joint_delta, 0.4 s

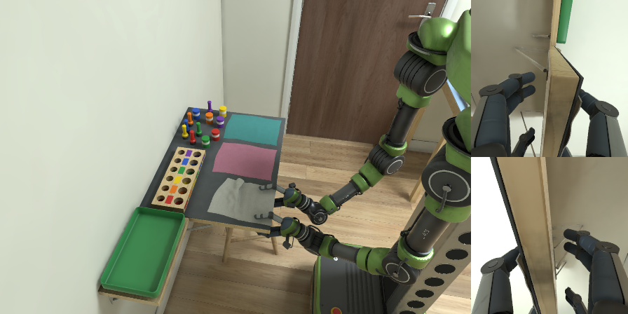R joints -34 -6 67 -154 -77 -30, 532 -71 -22, 100 -1 0, 0 0 -100, 44, tips 0 -31 146, 12 30 147, -12 30 147. L joints -34 -7 67 -154 -77 -29, 529 71 -22, 100 0 0, 0 0 100, 45, tips 0 32 145, 12 -31 146, -12 -30 146. Torso joints 506. Base. Camera 466 843 1045, 14 -71 -69, -98 -19 0

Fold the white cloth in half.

R487487514509495490499t500500500i500500500m500500500 L487488511509494491499t500499500i500500500m500500500 B500500500
